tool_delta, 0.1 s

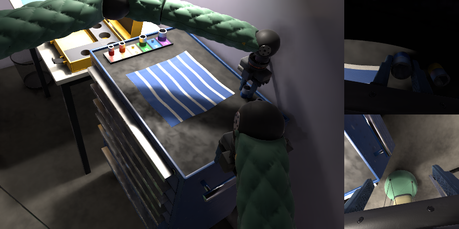R 192 589 325, 0 100 0, 35 0 -94, 110. L 341 702 757, 0 100 0, 55 0 -83, 34. Base. Camera 1688, 7 75 66, 100 -9 0

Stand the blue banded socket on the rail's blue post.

R500500500 L500500493500500500489
